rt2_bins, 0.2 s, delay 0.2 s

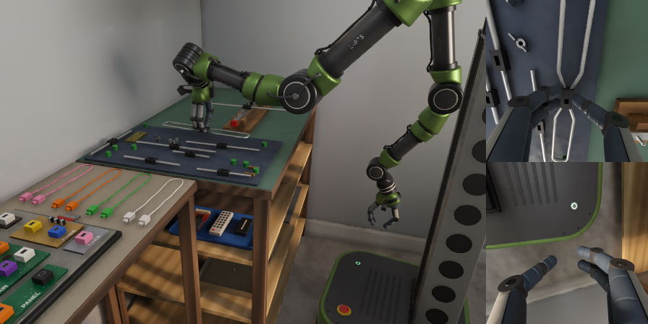R 102 -221 415, 12 0 -99, 99 0 12, 30, tips 0 -24 146, 12 23 147, -12 23 147. L 673 152 851, 0 0 -100, 6 -100 0, 13, tips 0 15 145, 12 -15 147, -12 -15 147. Base. Camera 58 1133 1260, 39 -82 -42, -90 -43 0

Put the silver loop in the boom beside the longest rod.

0 128 128 128 128 128 128 194 128 128 128 128 128 128 128 128 128 124 92 140 129 128 130 255 128 128 128 128 128 128 128 128 128 128 128 128
